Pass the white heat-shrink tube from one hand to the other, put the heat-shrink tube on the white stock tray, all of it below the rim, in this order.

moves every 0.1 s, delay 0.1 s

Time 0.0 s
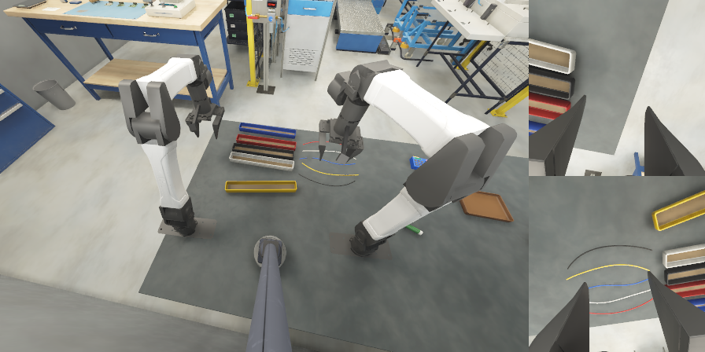C557 R558613341499600501400499510075 L443629382501600501400501510075

hold
R502501503501497501500 L505499500501503499500
R504504507502493501495 L512498499502507497496
R508508517504484503500 L526495498505516494500
R513514528507474506492 L543492498508526490495
R517519539510465508500 L557490498511534486500
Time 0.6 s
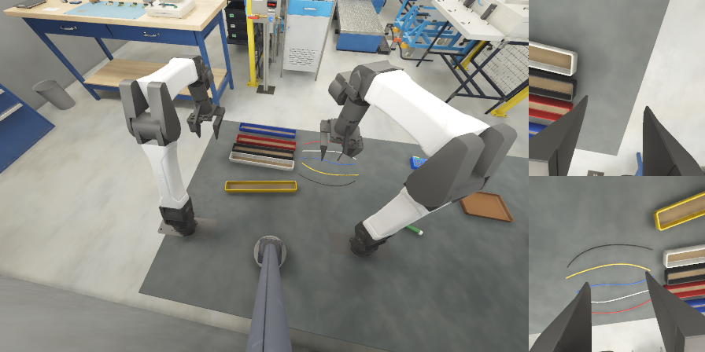C557 R560614341499600501400499507070 L446629382502600501401502514071

R520522546512458510492 L566490500513539483494
R520524550514454511500 L571489501514542481500
R520525552515451511492 L574487501514544481494
R519526551516450511500 L575486501515545480500
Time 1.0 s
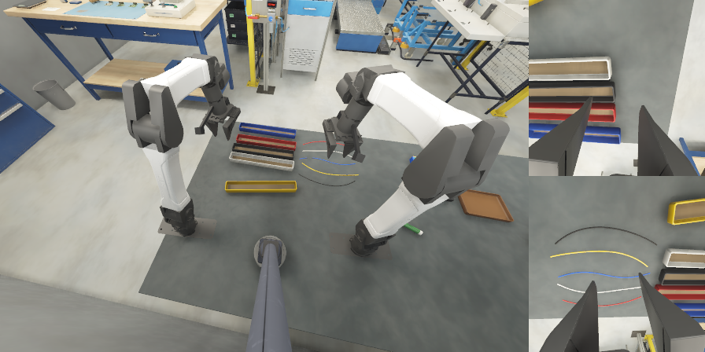C557 R566619351491599506403492478054 L463626380515599508412510546060

R518526551516449511492 L574485501515545480494
R518526551516449512500 L574483500515545480500
R517526551517449512496 L573482500515545480497
R516527551517449512500 L574483498515546480500
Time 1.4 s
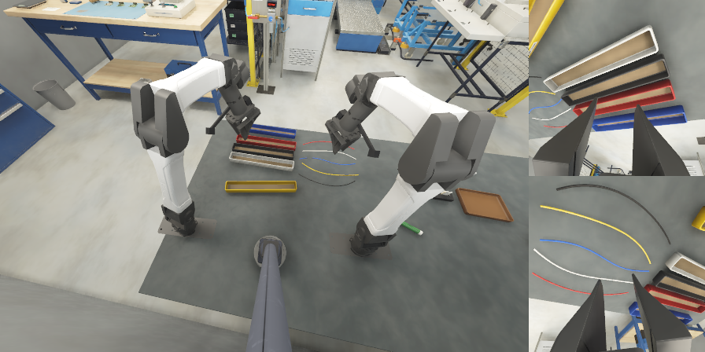C557 R573627363478597510421488440038 L484622379535593509440515579048

R515528549517449512500 L573485497514546481500
R512530544516451512500 L570486496514544481500
R509530537516455511500 L564487495513541483500
R505527527514461509500 L553489494511535485500
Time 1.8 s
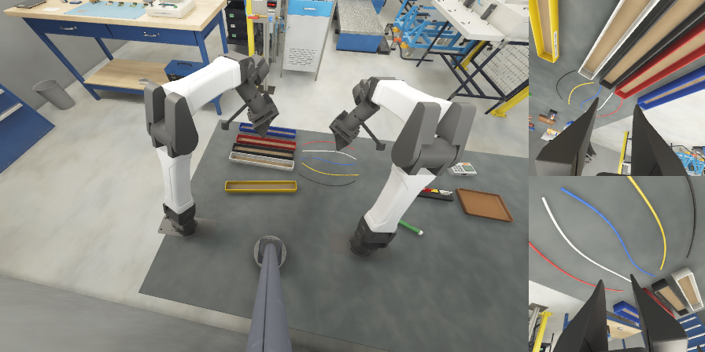C557 R579636376464593509453490412034 L504618378553585502480510597045

R501522518511469508500 L540491496508528488500
R499514512509478506500 L526494497505519492500
R497507508 L514497497
hold
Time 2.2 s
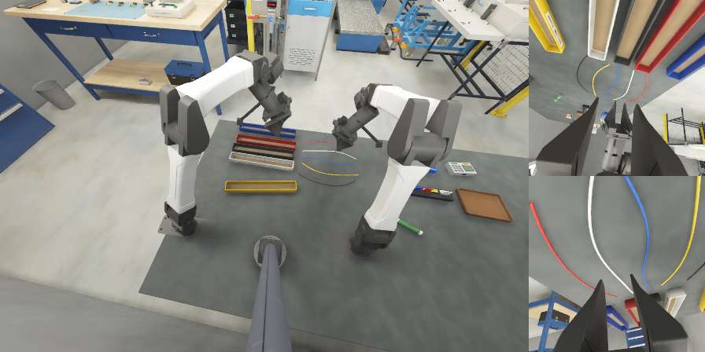C557 R581644382456589505483496402034 L518615378563578494509501600045

hold
R498502504 L501501497
R498507506502497501500
R497514510503496501500
